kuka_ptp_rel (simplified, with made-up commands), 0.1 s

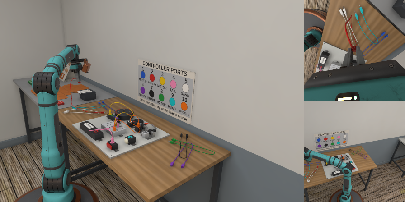R joints -43 -2 86 -7 97 98, 487 368 265, 7 -9 -99, 82 57 0, 12. Base. Camera -463 -1189 725, 72 61 -33, 66 -75 3

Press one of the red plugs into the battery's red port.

PTP_REL {A1 -0.41, A2 0.51, A3 -3.61, A4 1.63, A5 2.88, A6 2.42}
GRIP(0.0)
